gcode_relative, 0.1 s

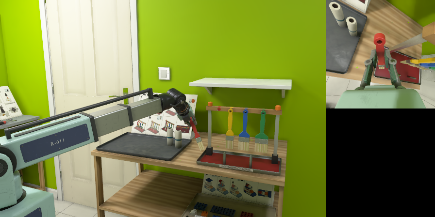R 858 -350 987, 74 -8 -67, 26 -88 40, 20. Base. Camera -462 -796 1337, 89 41 -19, 41 -91 -2

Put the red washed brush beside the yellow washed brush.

G91 G1 X-2.9 Y-15.9 Z3.4 A3.5 B-2.2 C-1.5 S8.0
